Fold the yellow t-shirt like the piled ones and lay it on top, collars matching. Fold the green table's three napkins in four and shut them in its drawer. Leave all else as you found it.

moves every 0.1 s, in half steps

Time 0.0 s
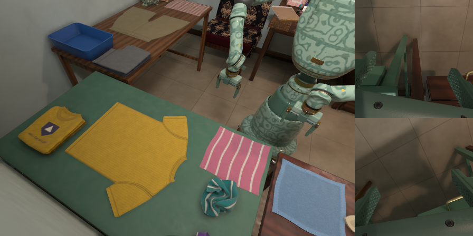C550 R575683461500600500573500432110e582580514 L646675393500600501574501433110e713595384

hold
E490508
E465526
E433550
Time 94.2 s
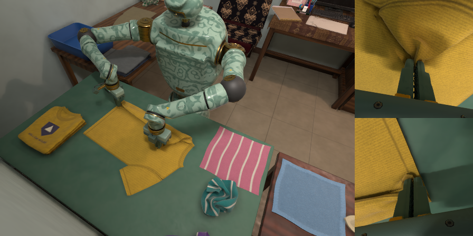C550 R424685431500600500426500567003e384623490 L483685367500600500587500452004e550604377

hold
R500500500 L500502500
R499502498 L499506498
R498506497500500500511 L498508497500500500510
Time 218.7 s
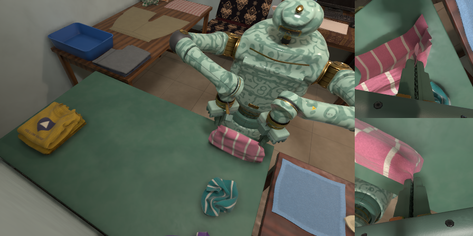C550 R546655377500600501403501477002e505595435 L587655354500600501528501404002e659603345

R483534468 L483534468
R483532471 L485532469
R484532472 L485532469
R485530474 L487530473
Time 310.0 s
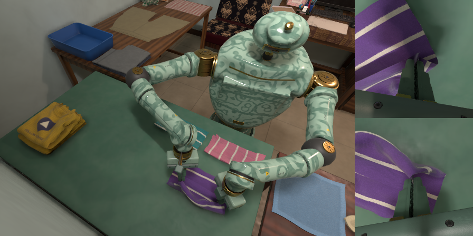C550 R509677326502595469400500494002e464613398 L545678307492600497533500406002e618627330

R514510538491504499500e487504525 L514512538499502504500
R514512538492502500500 L514512540499502504500
R513512536494502500500 L514512540499502504500
R512516534493502498500 L513514536
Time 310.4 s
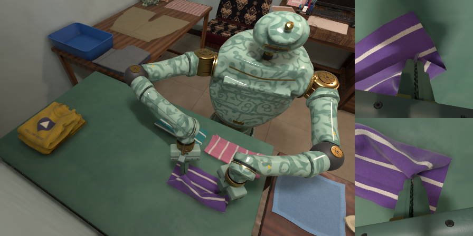C550 R512679334502593463400500496002e461615403 L548681315488599496531500405002e625630328

R514516531494502500500 L512516532
R511516530496502499500 L513516529
R512516526496502499500 L513516528
R509514522496500499500 L509514524
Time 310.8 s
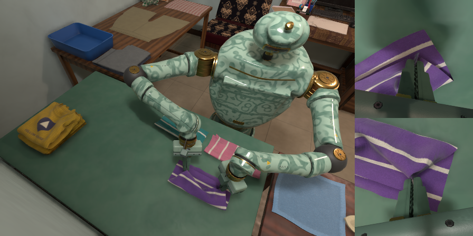C550 R514683340501591459400500497002e460618407 L550685321488599496531500405002e629632328

R508510519496500499500 L508510519
R506506513 L505504511
hold
hold
L500500500
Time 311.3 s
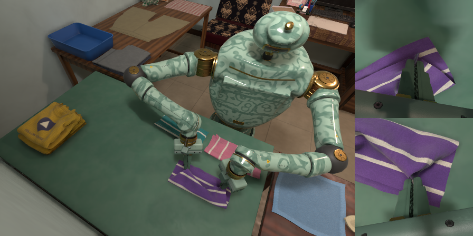C550 R515684341502591458400501497002e459619408 L551686323489599496531500405002e630633327

hold
hold
hold
L502500499
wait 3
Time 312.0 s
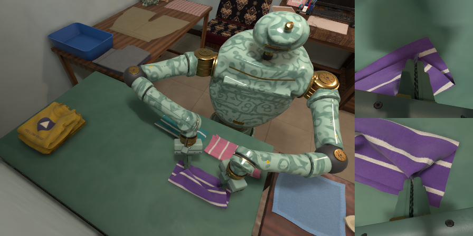C550 R515684341502591458400501497002e459619408 L551686322489599496531500405002e630633327

R501506502 L501506502
R501514504 L501512504
R501514504 L501514504
R501508502500500500509 L502508501500500500510
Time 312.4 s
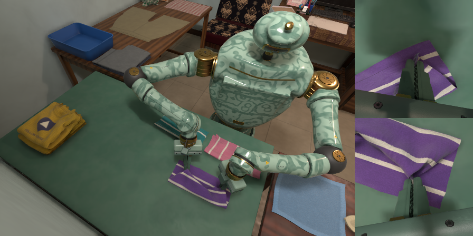C550 R515687342502591458400501497002e459620408 L552688323489599497531500405002e630635328

R499502502 L504504499500500500509
R495500504500500500517 L506500498500500500508
R492500507 L508500498
R492500507500500500508 L508500498500500500516
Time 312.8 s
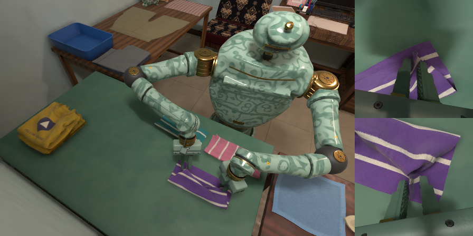C550 R514687343502591458400501497027e459621409 L553689322489599497531500405011e631635328

R494498506 L508500498
R493498504501500502509 L508500498500500500525
R493498504 L507500496
R491500505498500501508 L507500496500500500519
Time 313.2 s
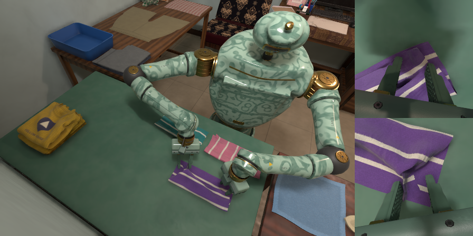C550 R512687343501591458400500497044e458620411 L554689321488599497531500405044e633635327

R491500505 L508500498
R493498504 L508500498
R497498503
hold
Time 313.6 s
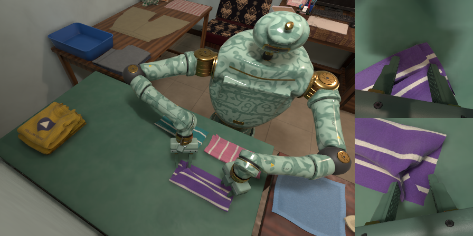C550 R511687344501590457400500497044e457621413 L555689321488599497531501405044e634635327

hold
hold
R504490501502502493500
R513480500502500487500
R535482500500500485500e502492493
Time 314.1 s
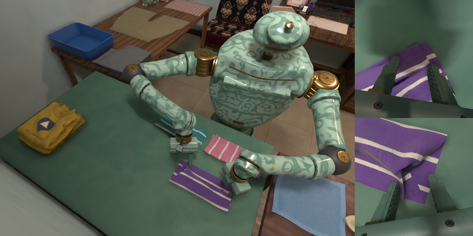C550 R512685344505591458400505497044e457620414 L555689321489599497531501405044e634635327

R554492498500500487500
R542506500
R515514502
R498510507
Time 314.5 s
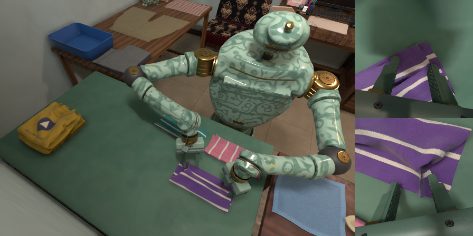C550 R519686344510590458401510497044e459621410 L555689321489599497531501405044e634635327

R491502513
R488500516
R486500517
R486498515
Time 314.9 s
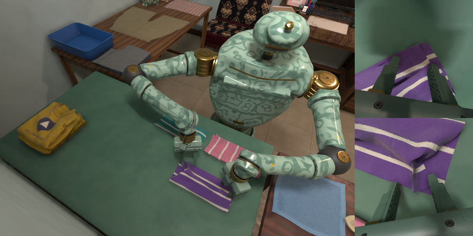C550 R517686347510590458401510497044e457621414 L555689321489599497531500405044e634635327

R488498514
R493500511
R497500505
hold
